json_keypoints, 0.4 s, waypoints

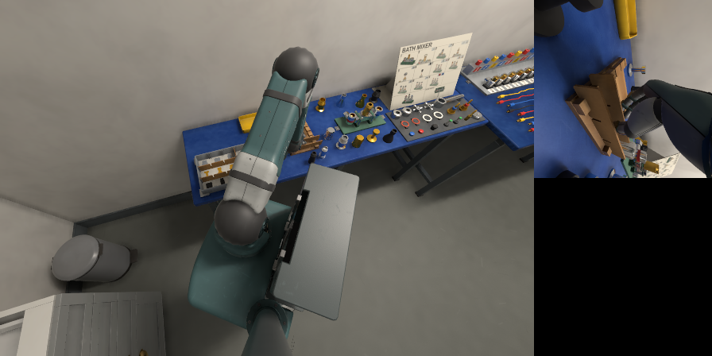R 3 -550 42, -52 -38 -77, 59 -81 0, 17, tips 15 34 124, 21 65 126, 3 65 125. Base. Head -71 62. Camera -39 112 856, 15 -44 -88, -95 -33 0
{"arm": {"points": [64.8, -504.1, 133.7, -8.0, -535.2, 41.7, 13.7, -564.7, 41.8], "thumb": [15.4, 33.6, 124.2], "index": [21.4, 65.1, 125.5], "middle": [3.5, 65.4, 124.8]}, "base": [0.0, 0.0, 0.000], "head": [-1.239, 1.083]}

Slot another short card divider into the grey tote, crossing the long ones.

{"arm": {"points": [64.6, -504.0, 133.7, -3.7, -541.2, 41.6, 9.5, -559.0, 41.7], "thumb": [15.4, 41.6, 124.2], "index": [21.4, 57.1, 125.5], "middle": [4.5, 56.9, 125.8]}, "head": [-1.237, 1.083]}
